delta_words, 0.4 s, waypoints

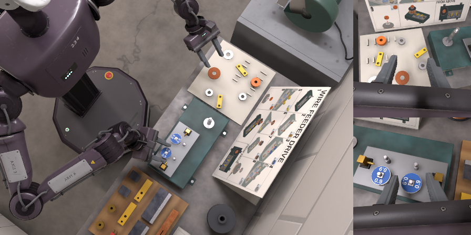R -47 1312 176, 66 73 -18, -27 0 -96, 47. L 123 1207 489, 47 69 -55, -76 0 -65, 52. Base. Camera 1401, 0 97 23, 100 0 0

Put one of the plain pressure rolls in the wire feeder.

R left 16 up 76 near 43 tipnear 1 cw 1 tipright 1 open 7 L left 3 down 80 near 46 tipaway 2 ccw 9 tipleft 2 close 10 B500500500
